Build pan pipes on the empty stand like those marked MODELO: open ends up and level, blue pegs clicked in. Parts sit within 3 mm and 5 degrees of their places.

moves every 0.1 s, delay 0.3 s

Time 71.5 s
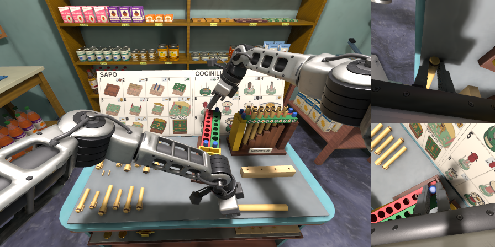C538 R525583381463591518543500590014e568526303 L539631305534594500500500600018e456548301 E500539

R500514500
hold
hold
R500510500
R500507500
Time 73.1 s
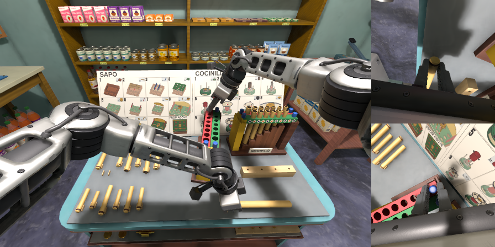C539 R525586381463591517543500590018e568527303 L539622305536593500500500600018e453543303 E500539

R499484499500500501500 L473453503500502486500
R499474493498503504500 L468458508500502485500
R499467486495505507512 L465465516500502485500
R498465475494507509500 L465476527500502484500
R497466466493508510500 L467486537500503483500
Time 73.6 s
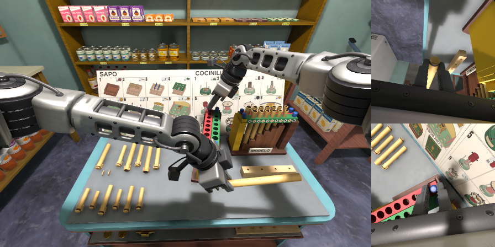C539 R525582381463591517543500590018e569524303 L530594306557582499503499600018e429531302 E500539

R498467461493508511500 L469494543501503483500
R498468460493507512500 L471500546501502484500
R498468461493507511500e534483477 L473504547501502485500
R498470464493507510500 L474506547501502485500
R498478472494505508500 L476508547501502486500
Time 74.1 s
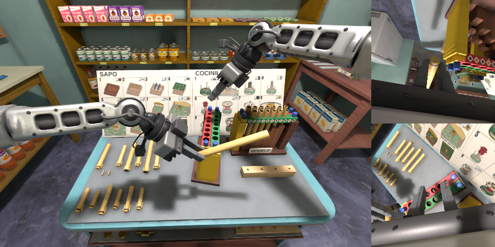C538 R524564366450586514553517583030e587513296 L511582322579561496507497600018e405541291 E500539

R498486482496503506500 L479510545501502487500
R499493492 L484508536501501490500
L489506524501500494500
R500500499 L495503512
L499501504500500499500
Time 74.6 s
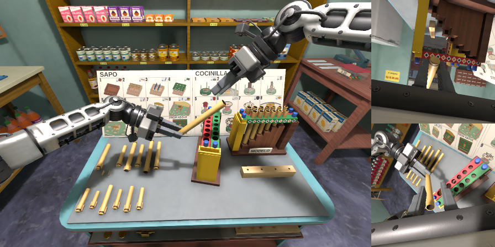C538 R523551350438578512557534574030e601508286 L498586347592538493510494599018e410557289 E500539

hold
hold
R495506501
R489512502
R487516502
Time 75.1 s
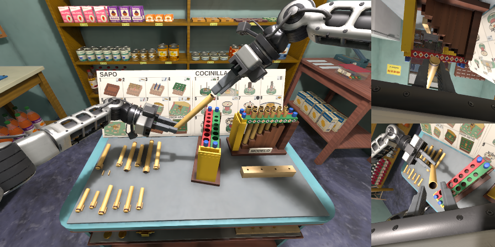C539 R523550349438578511557535574030e601508285 L495587354594532493510493599018e416559292 E500539

R488515502499501500500
R493509501
R498502501500500500500
R500500500
R500500499500500500496
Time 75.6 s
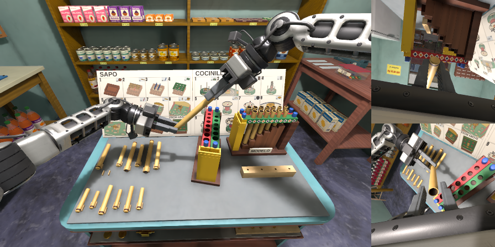C539 R518556350438578511558535574030e598509288 L495587354594532493510493599018e416559292 E500539

hold
R500500500500500500496
R500500500500500500496
R500500500500500500496
R500500500500500500496
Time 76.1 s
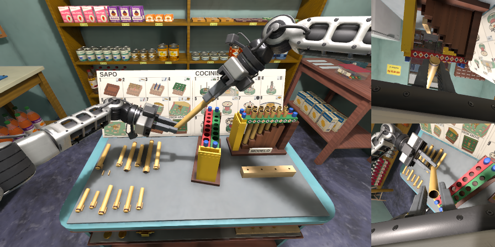C539 R517556350438578511558535574026e598510288 L495587354594532493510493599018e416558292 E500539

R500500500500500500496
hold
R500500500500500500496 L500500500500500500510
R500500500500500500505 L500500500500500500509
hold
hold
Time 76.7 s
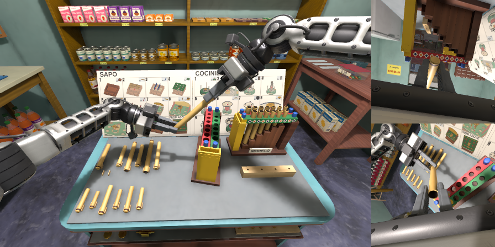C539 R517557350438578511558535574019e598510288 L495587354594532493510493599018e416558292 E500539

R500499500 L499500500
R500496498499502497500 L492498501
R500491496498503494500 L485495501
R499485494497505489500 L484495501502501502500
R499481491495507486500 L488497500504503504500
R499478490494508484500 L490500499507506507500
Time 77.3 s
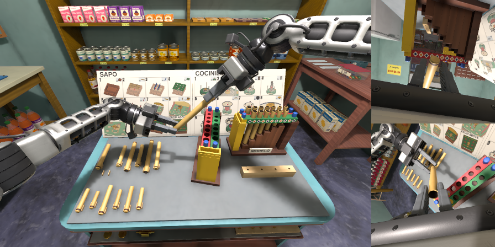C539 R518556350440579511559535573018e597509288 L493587354594532493510493599027e415558291 E500539

R499478490494508484500 L489503499510509510500
R499478489494508484500 L489506500511510511500
R500479489494508483500e469473496 L490508500511510512500
R500483490494508483500 L490510500511510512500
R500489491494508484500 L490511499512511512500
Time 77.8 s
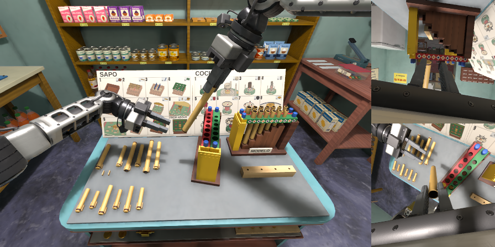C538 R517545344466594509577522560018e585492287 L486586354589544488521483596027e414553293 E500539

R501499495495507486500 L491513500512510512500
R502507497496505489500 L492513501511510512500
R502511498498503493500 L492514501511510512500
R501511500499501497500 L492514501512510511500
R500507500 L492514500512510511500
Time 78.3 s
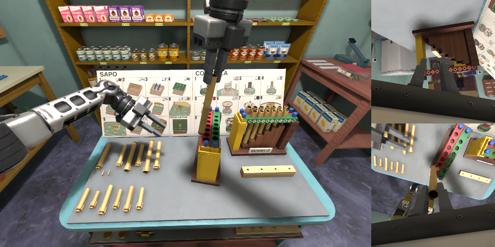C538 R517539340493600502588505548018e572485287 L481592354576564485542471586027e415549295 E500539

R500503500500500500500 L491515500511510512500
R500500500 L491515501511510512500
L492514502512510512500
L492513502512510512500
L491513502511510511500e498492501
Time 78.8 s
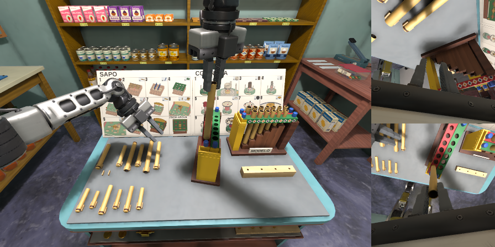C539 R518543340500600500589500545018e569486288 L476600354557581488564466569027e416546296 E500539

L491514502511510511500e498492501
L491513502512510512500e497495500
L492513501512510512500e497499499
L492512502511510511500e498497500
L492513502511510511500e498497500
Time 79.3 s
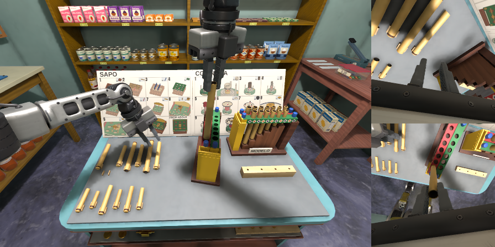C539 R518543340500600500589500545018e569486288 L472607356536593498582469547027e415543296 E500539

L491512503512510512500e498498500
L491512503512510512500e499500500
L492512503511510512500
L493512502511510511500
L494510502510509510500
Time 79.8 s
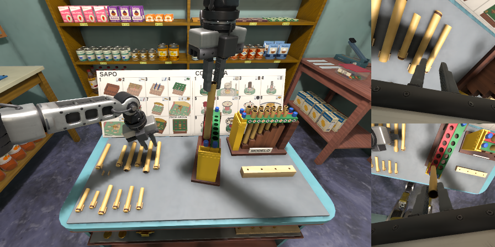C539 R518543340500600500589500545018e569485288 L467615357514598516596483522027e413542295 E500539

L494508502508507508500
L496506502506505506500
L498503501503503503500
hold
hold
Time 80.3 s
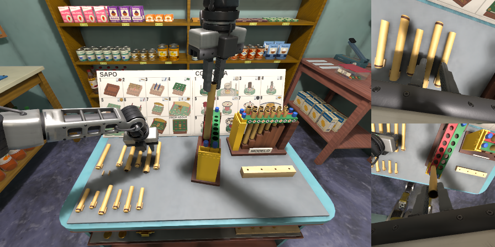C538 R518543340500600500589500545018e569486288 L463620358500595532600498504027e413542295 E500539

R500500500499500500500 L499507502
R501500500498500500500 L499514504
L500518504
R500502500 L500517505
R500504499 L500515504
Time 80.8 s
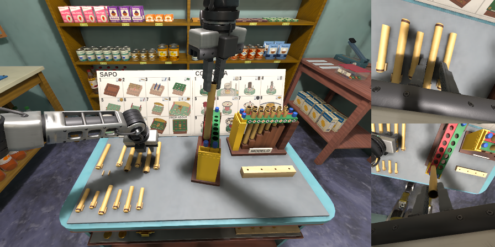C538 R518543340500600500589500545018e569486289 L463622359499594534600500502027e413543295 E500539

R500506500 L500512502500500500496
L500507501
L500504501500501500496
hold
L500500500500500500496
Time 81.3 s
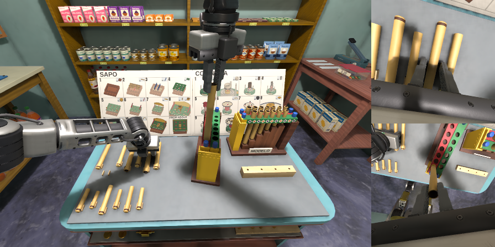C538 R518544340500600498589501545018e569486289 L463630361499594534600500502023e417548296 E500539

hold
L500500501500500500496
L500500501
L500500500500500500496
hold
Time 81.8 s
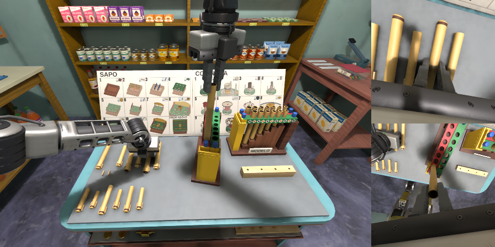C538 R518544340500600498589501545018e568486289 L463631361500594534600500502018e417548296 E500539

L500500500500500500505
L500500501
hold
R501500500
R501497500
R500496500
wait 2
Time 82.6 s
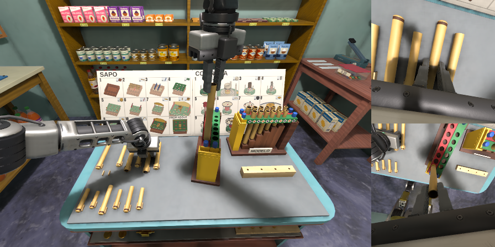C539 R518544340500600498589501545018e569486289 L463631361500594534600500502018e417548296 E500539

hold
R501500500501500500500
R501500500502500500500
R501501501502500500500
R500502501
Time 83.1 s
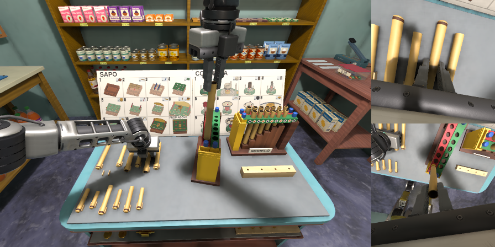C539 R518543340500600499589501545018e568486289 L462631361500594534600500502018e417548296 E500539

R499504500
R500506499
hold
hold
hold
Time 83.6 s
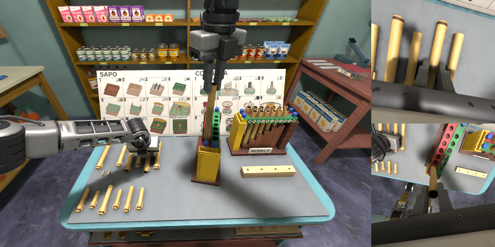C539 R518544340500600501589500546018e569486288 L462631361500594534600500502018e417548296 E500539

R500510500
R500523500
R500538501
R500547501e501514509
R500552500e499516510
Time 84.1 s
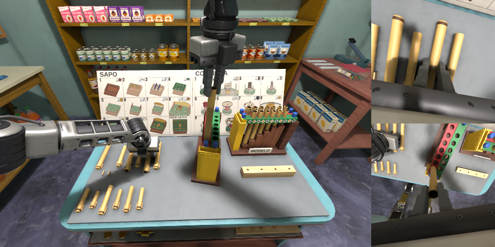C538 R518548340500600501589500546018e570487289 L463631361500594534600500502018e417548296 E500539

R500551500e499518510 L500498500
R500547500e498518510 L500491500
R500541500 L500482500
R500529500 L500479499499499500500
R500517500500500500510e502511504 L501479499498499500500
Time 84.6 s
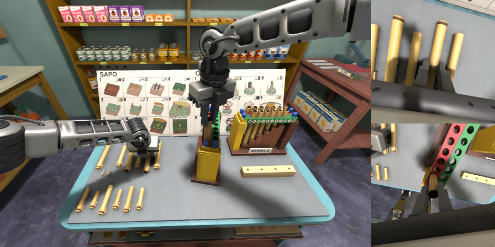C539 R518574340500600500589500546018e570495294 L462630361500594534600500502018e417548296 E500539

R500507500500500500504e503507502 L504479497494498498500
L508477494489496496500
L513474489486495494500
L518471487484494493500
L521471485483494493500
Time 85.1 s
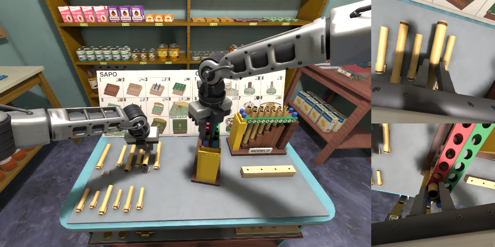C539 R518585340500600501589500546022e570502297 L464619360501596528600498504018e415543296 E500539

R500498500 L522471485483494494500
R500490500 L522472485483494494500
R499480499501500500500 L523471485483493494500
R495470496506498500500 L523470485484493494500
R489464490512496500507 L523470484484494493500
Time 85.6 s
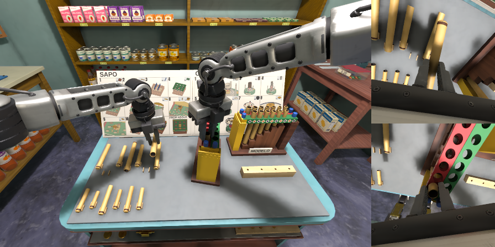C539 R518584340500600500589500546022e570502297 L474604352511599498598489518018e420538299 E500539

R480462482515494500500 L523470484483494493500
R473463476517493500500 L522470485483494493500
R470465473517493500500 L522471486484494494500
R471467473516494500500 L521472487485494494500
R477474478513495500500e484473477 L517478490488495495500
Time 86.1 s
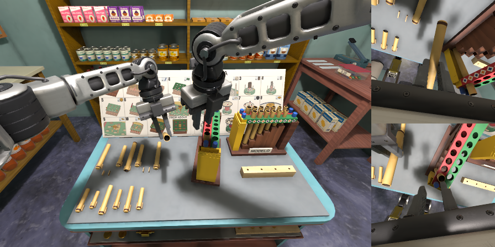C538 R512567334499598519586491551029e571490291 L486587344525592470593486533018e429534302 E500539

R485483486509496500500 L511485493492497497500
R493492494 L506493496496499499500
R498498498 L502498499
hold
hold
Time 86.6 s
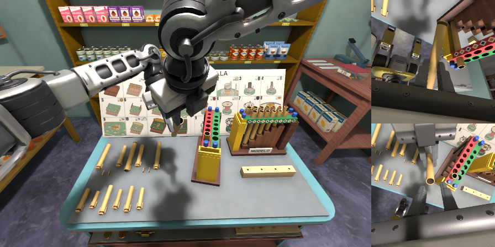C538 R500553323497591542581478555029e564474279 L495576339535581454589486544018e436533304 E500539

R499507505
R498514510
R497517512
R497515511500501500500
R498509506
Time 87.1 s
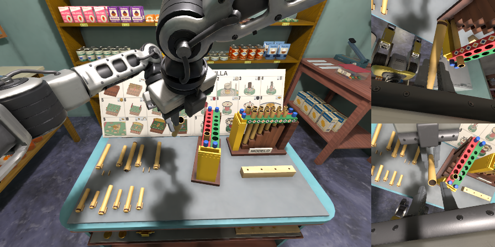C538 R499555325496591541580478555029e564474279 L495575338535581453589487544018e437533304 E500539

hold
hold
R500500500500500500496
hold
R500500500500500500496
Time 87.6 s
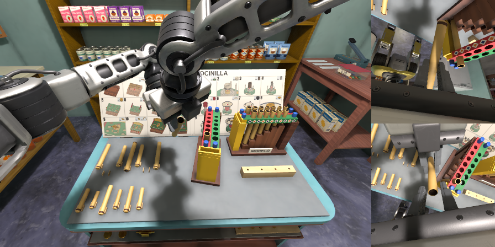C539 R498560328497591541581478554029e561478283 L495576338535581453589487544018e437533304 E500539

hold
R500500500500500500496
hold
R501500500500500500496
hold
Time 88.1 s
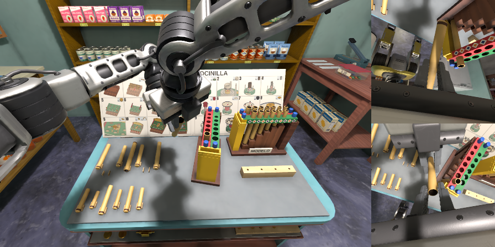C539 R498560328497591541581478555018e560478283 L495576338535581453589487544018e437533304 E500539

R501500500500500500496 L500500500500500499510
R500500500500500500505 L500500500500500499509
hold
L500500500
L499499501
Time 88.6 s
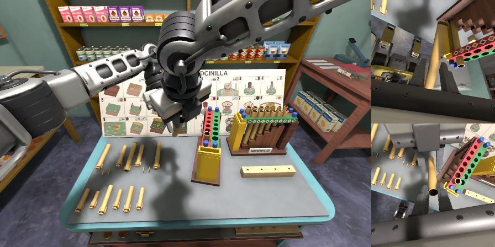C538 R499560328497591541581478555018e561478283 L495576339536581453588486544027e436533304 E500539

L497493504
L494488507
L491488510502500501500
R501499501 L487492512504501502500
R504495503499498499500 L481504513508503504500
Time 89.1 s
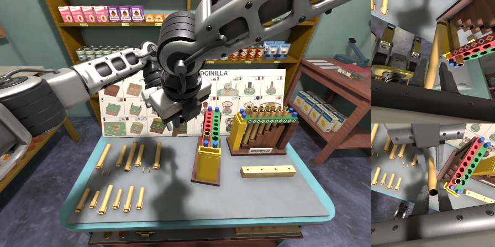C539 R498560328497591541581478555018e561478283 L494574340536581453589486544027e437532304 E500539

R509490505496496497500 L476516513513505505500
R517482508493492495500 L473524513515506506500
R523475511491489494500 L473527513516506506500
R526472513489488494500 L474529513516506506500
R527472513489488493500 L473530512516506507500
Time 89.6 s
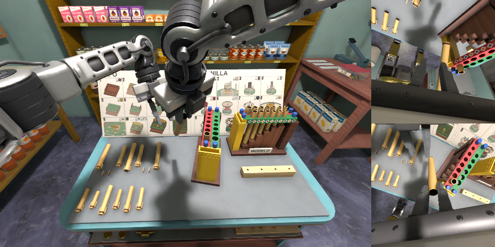C539 R501557330498593537578478559018e563478283 L485576346529589464592485537027e435530303 E500539

R527472514489488492500 L471532513516506507500
R526472513489487492500 L471532513516506506500e477505492
R525477512490487492500 L470533514516506506500
R522486510490488493500 L469534514516506506500
R517499508489488493500 L468535514516506506500
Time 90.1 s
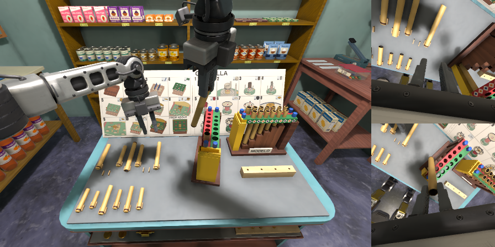C538 R516542337504598517560484579018e572482285 L470592353515598490597488522027e422533300 E500539

R513511505489488493500 L468535515516505506500
R508520502490489493500 L468535515516505506500
R505524500492490494500 L469533514515505506500
R502521500495494496500 L476525510511504505500
R501516500498497498500 L484516507508503503500
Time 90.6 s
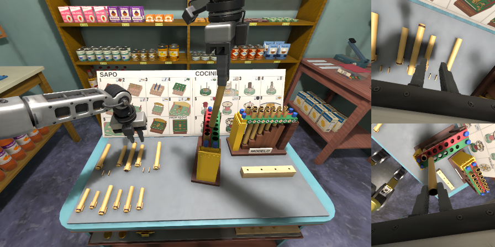C539 R525540341514599499539495592018e569487289 L453611361504598519599494509027e410538295 E500539

R500508500 L492508503
hold
R500500500 L500500500500500501500
hold
L500499501500500500500
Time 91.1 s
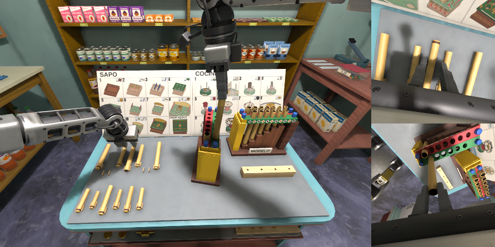C539 R526549341520598494531500595018e566492293 L443621365500594534600499502027e405543291 E500539

hold
hold
L500507502
R500502500 L500514503
R500504500 L500518504
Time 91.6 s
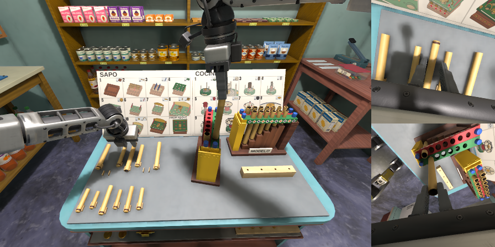C538 R526549341520598494531500595018e566492293 L443621365499594534600500502027e406543291 E500539

R500506500 L500518505
L500516504
L500512502500500500496
L500506502
L500503501500500500496
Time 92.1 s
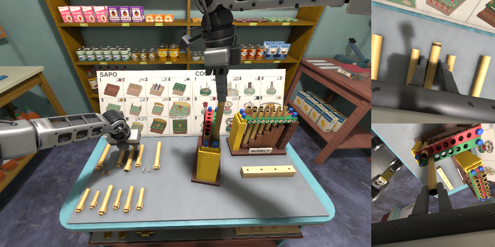C539 R526550341520598494531500595018e567492293 L443629367499594534600500502027e409547292 E500539

R500500500
L500500500500500500496
hold
L500500500500500500496
hold
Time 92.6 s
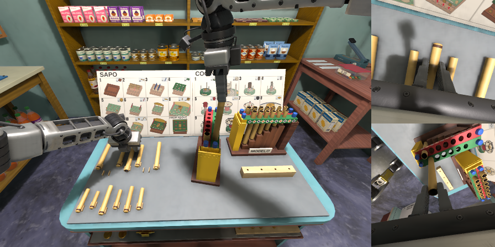C539 R526550341520598494531500595018e567492293 L443631368499594534600500502017e411549293 E500539

L500500500500500500496
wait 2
R500509500e499500500
R500519500 L500500500500500500505
R499532500
R500542500
R500547500
R500546500
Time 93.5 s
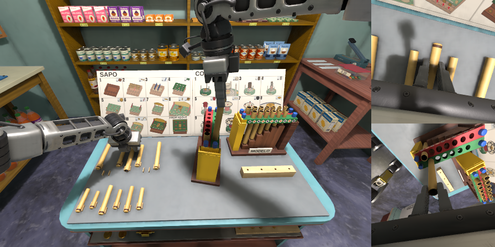C538 R526556341520598494531500595018e567493294 L443631368499594534600500502017e411549293 E500539

R500542500
R500535500 L500498500
R500523500 L500491499
R500513500500500500510 L500484499
R500505500500500500504 L500480500
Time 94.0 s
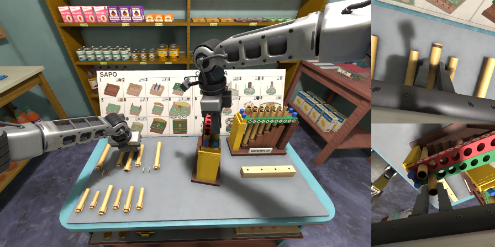C539 R526580341520598494531500595018e567503298 L443631368499594534600500502017e411549293 E500539

L502479500498500499500
R500501501 L506479495494499498500
L512478490490498496500
L521478483486498495500
R500498500 L528476479484498494500
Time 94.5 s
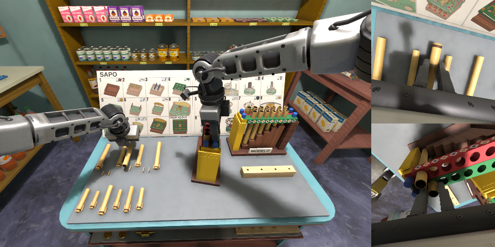C539 R526585341520598494531500595022e567507300 L444622367500595532600499503017e408545292 E500539

R500492500e499494498 L532477476483498494500
R499484500e500488495 L534477475483498494500
R497476498503501501500 L535478474483498494500
R494472494507501502506 L535477475483498493500
R487472485512501504500 L536477474483498493500
